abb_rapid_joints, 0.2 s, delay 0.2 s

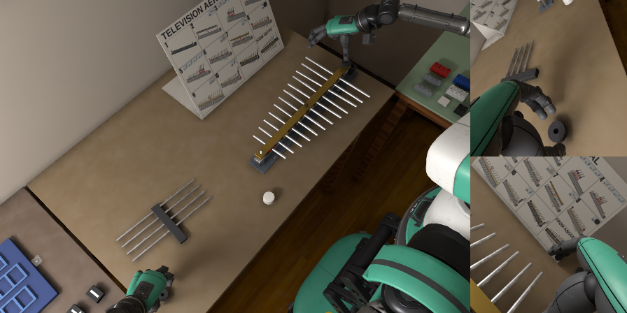R joints 105 76 -93 99 87 -50 7, 587 -349 937, 8 3 -100, 95 29 8, 96, tips 15 -12 123, 23 106 124, 6 106 125, -10 40 66, -22 39 60. L joints 74 78 -73 66 128 -76 -89, 482 494 827, 1 -3 -100, -38 92 -3, 42, tips 15 -19 124, 24 -75 125, 6 -75 125, -10 -40 66, -22 -39 60. Torso joints 195. Base. Camera 232 502 1835, 32 -37 -87, -75 -66 0
T_ROB_R: MoveAbsJ [104.9,76.1,-92.6,98.5,86.7,-49.6,6.9], vmax, fine, tool0;
T_ROB_R: g_MoveTo 96.0;
T_ROB_R: Set_thumb [15.3,-11.9,123.1];
T_ROB_R: Set_index [23.3,105.5,124.3];
T_ROB_R: Set_middle [6.3,106.3,125.4];
T_ROB_R: Set_ring [-10.0,40.0,65.7];
T_ROB_R: Set_little [-21.7,39.2,59.9];
T_ROB_L: MoveAbsJ [74.3,78.2,-73.0,66.0,128.3,-76.1,-88.9], vmax, fine, tool0;
T_ROB_L: g_MoveTo 41.5;
T_ROB_L: Set_thumb [15.2,-18.6,124.2];
T_ROB_L: Set_index [23.9,-75.0,125.1];
T_ROB_L: Set_middle [6.3,-75.3,125.1];
T_ROB_L: Set_ring [-10.0,-39.9,66.0];
T_ROB_L: Set_little [-21.7,-39.3,59.5];
Set_torso [195.1];
Set_base [0.0,0.0,0.0];

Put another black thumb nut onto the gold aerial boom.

T_ROB_R: Set_thumb [15.9,-12.0,123.1];
T_ROB_R: Set_index [22.5,104.9,124.2];
T_ROB_R: Set_middle [6.4,105.8,125.0];
T_ROB_R: Set_ring [-10.0,40.0,65.8];
T_ROB_R: Set_little [-21.5,39.2,59.9];
T_ROB_L: MoveAbsJ [73.1,77.6,-73.2,65.2,128.8,-75.1,-90.1], vmax, fine, tool0;
T_ROB_L: g_MoveTo 41.9;
T_ROB_L: Set_thumb [15.5,-18.2,124.2];
T_ROB_L: Set_index [23.9,-75.0,125.0];
T_ROB_L: Set_middle [6.2,-75.3,125.1];
T_ROB_L: Set_ring [-10.0,-39.9,66.1];
T_ROB_L: Set_little [-21.5,-39.1,59.0];
